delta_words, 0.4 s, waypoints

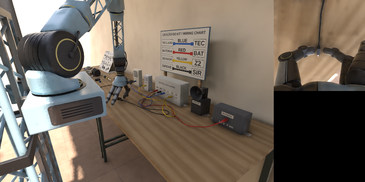R -131 430 1049, -1 100 -2, -61 -2 -79, 20, tips 0 -23 158, 30 125 157, 0 20 160, -30 125 157. Camera 451, -2 34 94, 100 5 0

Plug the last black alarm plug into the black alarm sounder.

R right 2 down 18 near 1 tipnear 1 tipleft 1 close 5t500503500i500501500m500496500r500500500
